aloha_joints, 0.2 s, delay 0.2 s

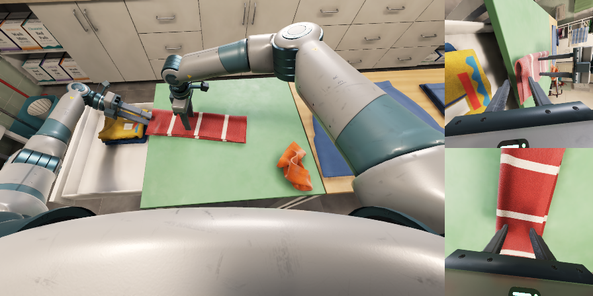R joints 82 -5 -107 76 -94 72 -1, 564 146 845, 0 0 -100, -99 11 0, 60. L joints 33 42 -27 61 -72 95 -10, 583 338 832, -9 -86 -50, -5 -50 87, 52. Torso joints 763. Base. Head 0 63. Camera 119 3 1467, 45 0 -89, 0 -100 0
[0.576, 0.741, -0.463, 1.057, -1.258, 1.650, -0.167, 0.41, 1.437, -0.090, -1.875, 1.328, -1.635, 1.253, -0.014, 0.47, 0.763, 0.000, 0.000, 0.000, -0.001, 1.101]

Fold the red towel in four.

[0.576, 0.741, -0.464, 1.056, -1.258, 1.650, -0.167, 0.41, 1.427, -0.093, -1.881, 1.318, -1.642, 1.246, -0.018, 0.47, 0.763, 0.000, 0.000, 0.000, -0.001, 1.101]
